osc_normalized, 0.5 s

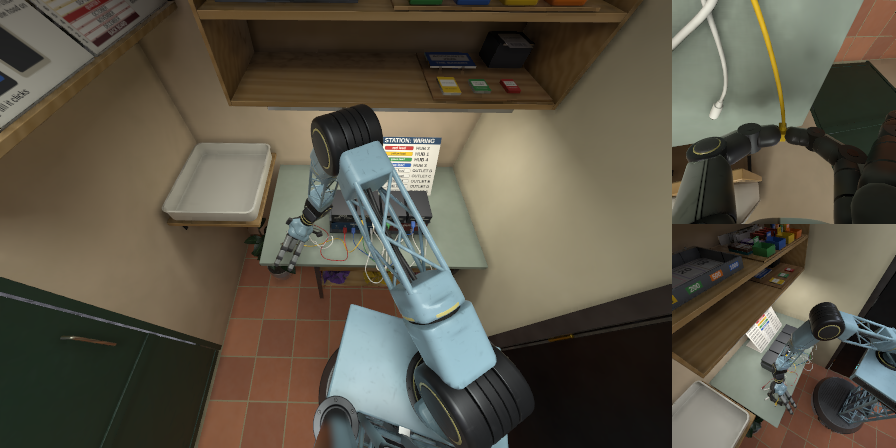R 436 584 54, -35 50 -79, -93 -29 23, 3, tips 0 -16 157, 30 127 155, 0 11 159, -30 126 156. Base. Camera 8 225 999, 53 16 -83, 28 -96 0

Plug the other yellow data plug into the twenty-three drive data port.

[0.024, -0.218, 0.258, 0.048, 0.439, -0.563, 1.00, 0.000, 0.000, 0.000, 0.000, 0.000, 0.000, 0.000, 0.000, 0.000, 0.000, 0.000, 0.000, 0.000, 0.000, 0.000]
